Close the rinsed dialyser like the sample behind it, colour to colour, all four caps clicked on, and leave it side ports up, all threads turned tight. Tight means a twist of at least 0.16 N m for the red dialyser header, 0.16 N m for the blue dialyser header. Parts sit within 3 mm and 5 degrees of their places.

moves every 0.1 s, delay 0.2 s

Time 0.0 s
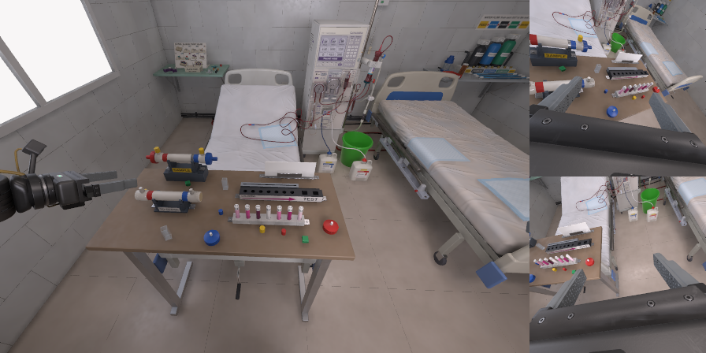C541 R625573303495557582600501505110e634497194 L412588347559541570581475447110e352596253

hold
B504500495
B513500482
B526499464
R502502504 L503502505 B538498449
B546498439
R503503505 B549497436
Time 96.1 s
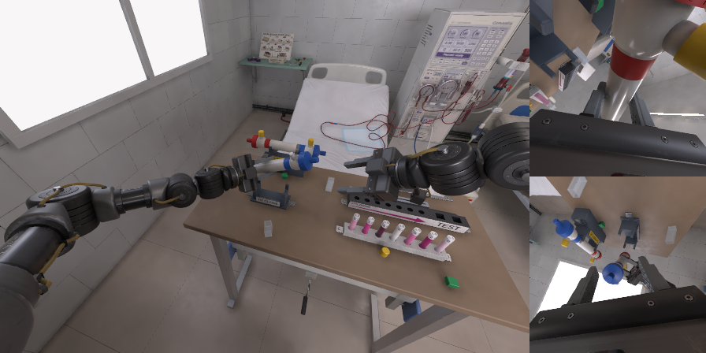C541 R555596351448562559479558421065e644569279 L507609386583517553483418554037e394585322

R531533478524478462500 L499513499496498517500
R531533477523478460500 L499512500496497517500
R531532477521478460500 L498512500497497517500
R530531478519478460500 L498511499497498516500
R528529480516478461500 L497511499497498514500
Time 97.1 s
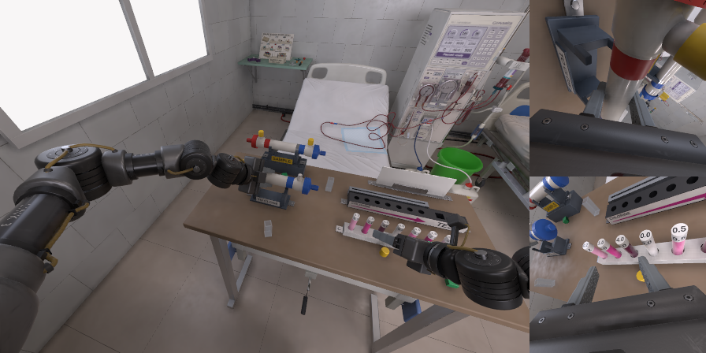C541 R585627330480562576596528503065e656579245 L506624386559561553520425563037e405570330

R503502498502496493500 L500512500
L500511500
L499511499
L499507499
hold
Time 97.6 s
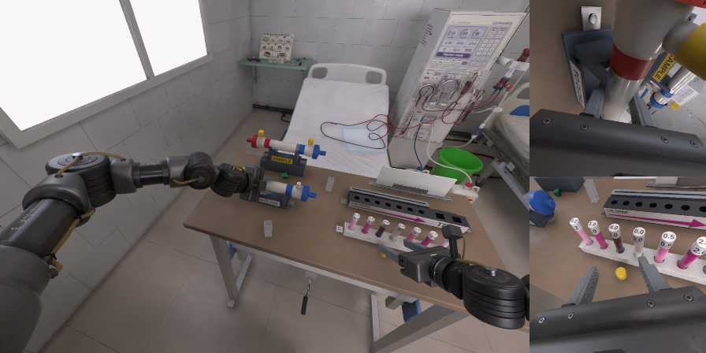C541 R589631327484561578598500520065e657580239 L506632386559561554520425563037e406575330

hold
hold
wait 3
R499501502
hold
hold
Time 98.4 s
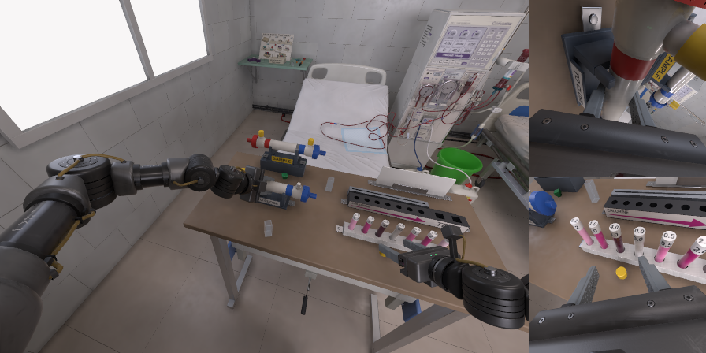C541 R589631327484561578598500520065e657580239 L506632386559560554520424562037e406575330

hold
R500511503500500500467
R500521505
R500522505
R500519504
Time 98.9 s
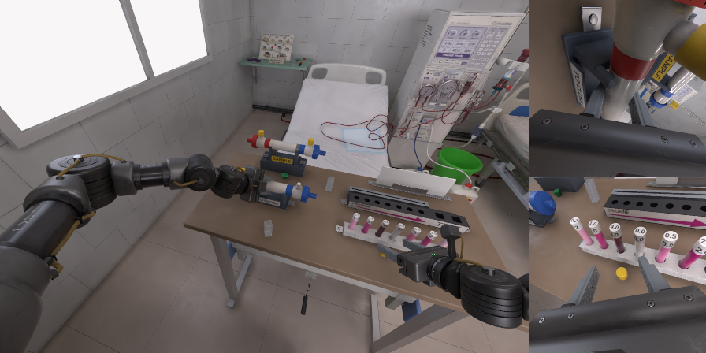C541 R588632328484561578598500520065e657582239 L506632386559560554520424562037e406575330

R500517504
R499514504
R499508503
hold
hold
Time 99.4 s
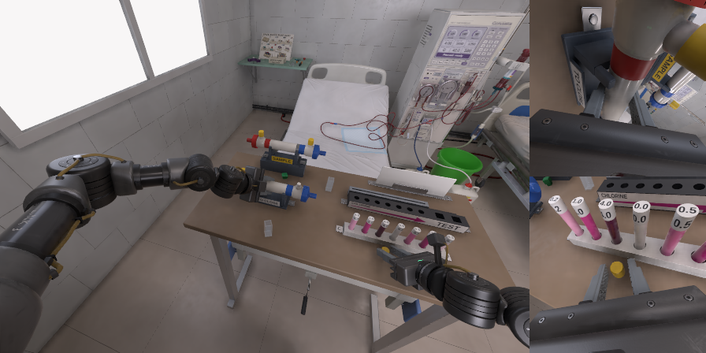C541 R588642330484561578598500520032e654589239 L506632386559560554520424562037e405575330

R500500500499500500468
hold
hold
hold
hold
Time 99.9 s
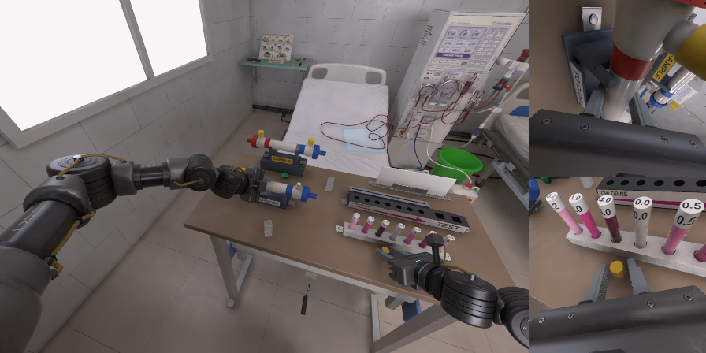C541 R588643330484561578598500520030e654589239 L506632386559560554520424562037e406575330

hold
R500499501
R500489502
R499478502500499500500
R498466501499495500500
R497458501499492501500
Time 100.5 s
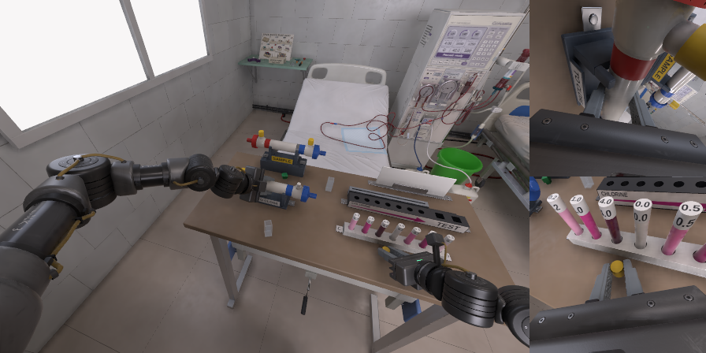C541 R588640330484561578598500520020e655586240 L506632386559560554520424562037e405575330

R491456506498489501500
R483460513498487500500
R472472522498487500500
R463485530498487500500
R459492533499487500500e480508552
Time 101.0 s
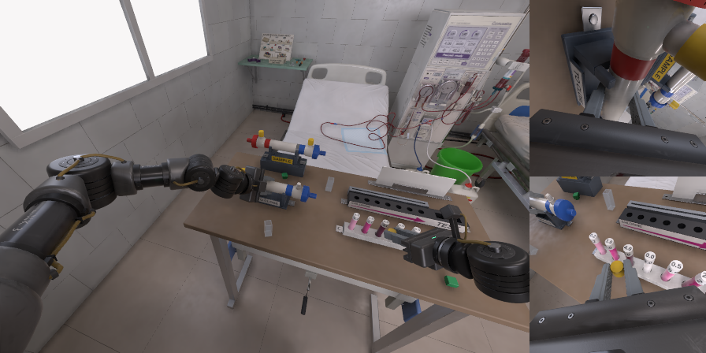C541 R584620332472562573594501535020e657576246 L506632386559560554520424562037e406575330

R459494534500488500500
R459495533500488500500
R459496533500488500500
R459495533501488501500
R459495532501488501500
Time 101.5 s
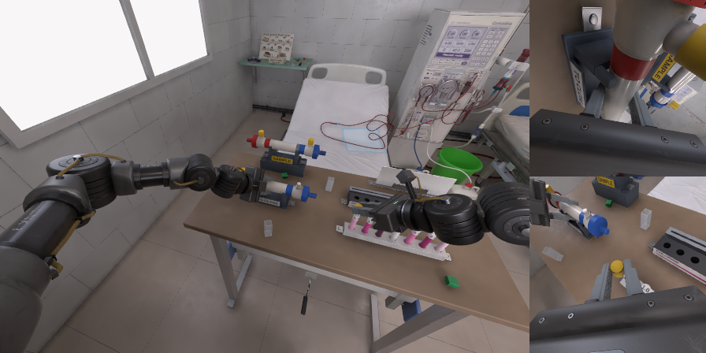C541 R563615348456563564583502556020e646580272 L506632386559560554520424562037e406575330

R462495531501489500500
R464495529502489500500
R472496523502491500500
R481497516502494500500
R491499509501497500500
